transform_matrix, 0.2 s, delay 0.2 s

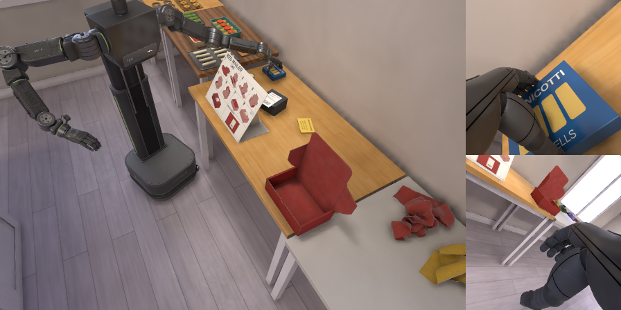R 279 -427 936, 31 19 -93, 81 46 36, 60, tips 12 3 104, 18 76 106, 4 75 105, -10 76 102, -23 75 92. L 432 733 852, 1 5 -100, -29 -96 -6, 81, tips 13 16 100, 18 -96 100, 3 -95 102, -10 -96 98, -23 -88 86. Base. Camera 1313 -612 1884, -43 47 -77, 73 68 1
right matrix: -0.492 0.814 0.309 0.279 0.871 0.455 0.187 -0.427 0.011 0.361 -0.932 0.936; gripper: 0.060; thumb: 0.012 0.003 0.104; index: 0.018 0.076 0.106; middle: 0.004 0.075 0.105; ring: -0.010 0.076 0.102; little: -0.023 0.075 0.092
left matrix: 0.957 -0.290 0.013 0.432 -0.290 -0.956 0.054 0.733 -0.003 -0.055 -0.998 0.852; gripper: 0.081; thumb: 0.013 0.016 0.100; index: 0.018 -0.096 0.100; middle: 0.003 -0.095 0.102; ring: -0.010 -0.096 0.098; little: -0.023 -0.088 0.086
base: 0.000 0.000 0.000

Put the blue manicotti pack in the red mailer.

right matrix: -0.492 0.814 0.309 0.278 0.871 0.455 0.187 -0.427 0.012 0.361 -0.932 0.936; index: 0.019 0.075 0.105; little: -0.024 0.077 0.091
left matrix: 0.957 -0.289 0.013 0.430 -0.289 -0.956 0.053 0.730 -0.003 -0.054 -0.999 0.892; thumb: 0.011 0.001 0.104; index: 0.018 -0.081 0.105; middle: 0.003 -0.087 0.103; ring: -0.010 -0.093 0.099; little: -0.023 -0.088 0.085
